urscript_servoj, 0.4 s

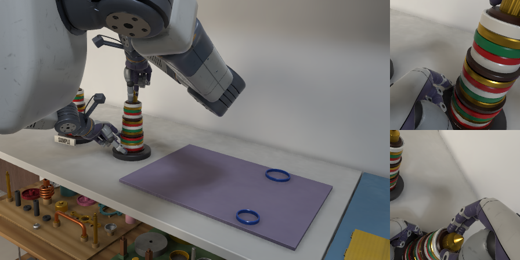R joints 55 19 -56 88 32 -78 41, 638 -46 190, -1 0 -100, 98 20 -1, 26, tips 18 27 124, 24 67 125, 6 68 125, -10 43 56, -22 42 51. L joints 36 19 -63 75 4 -30 102, 629 -20 27, 21 -68 -70, -96 -27 -2, 52, tips 22 -2 125, 19 -94 126, 6 -44 73, -10 -40 65, -21 -40 59. Torso joints 801. Base. Camera -427 -375 468, 94 11 -32, 14 -99 7
servoj([0.9666, 0.3372, -0.9812, 1.5315, 0.5532, -1.3675, 0.7098]) # right
rq_move(186) # right
set_thumb([0.018, 0.027, 0.124]) # right
set_index([0.024, 0.067, 0.125]) # right
set_middle([0.006, 0.068, 0.125]) # right
set_ring([-0.010, 0.043, 0.056]) # right
set_little([-0.022, 0.042, 0.051]) # right
servoj([0.6235, 0.3275, -1.1049, 1.3033, 0.0779, -0.5265, 1.7886]) # left
rq_move(116) # left
set_thumb([0.022, -0.002, 0.125]) # left
set_index([0.019, -0.094, 0.126]) # left
set_middle([0.006, -0.044, 0.073]) # left
set_ring([-0.010, -0.040, 0.065]) # left
set_little([-0.021, -0.040, 0.059]) # left
set_torso([0.801])
set_base([0.000, 0.000, 0.0000])

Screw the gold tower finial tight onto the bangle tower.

servoj([1.0538, 0.3851, -0.9838, 1.2932, 1.2248, -1.1626, -0.3513]) # right
rq_move(176) # right
set_thumb([0.016, 0.025, 0.124]) # right
set_index([0.024, 0.069, 0.125]) # right
set_middle([0.006, 0.069, 0.125]) # right
set_ring([-0.010, 0.041, 0.059]) # right
set_little([-0.022, 0.041, 0.054]) # right
servoj([0.6249, 0.3156, -1.1165, 1.2658, 0.0884, -0.5216, 1.7828]) # left
rq_move(117) # left
set_thumb([0.015, -0.001, 0.125]) # left
set_index([0.015, -0.094, 0.126]) # left
set_middle([0.006, -0.044, 0.072]) # left
set_base([0.000, 0.000, -0.0001])
